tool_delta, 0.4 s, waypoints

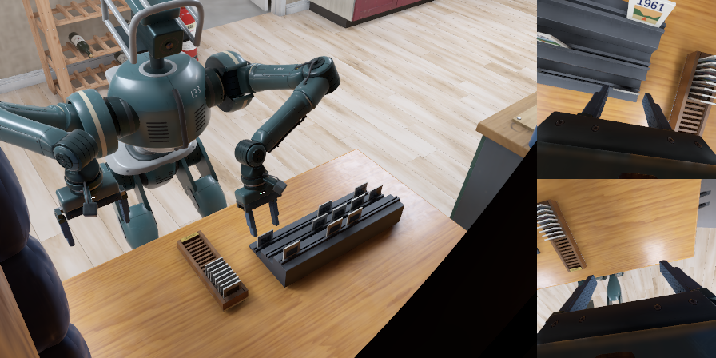R -336 767 703, 0 100 0, -82 0 -58, 110. L 22 928 870, 20 94 -28, -82 0 -58, 59. Base. Camera 1772, 2 66 75, 100 -3 0

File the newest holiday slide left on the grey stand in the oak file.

R500500500 L489500530500500500500 B500500500
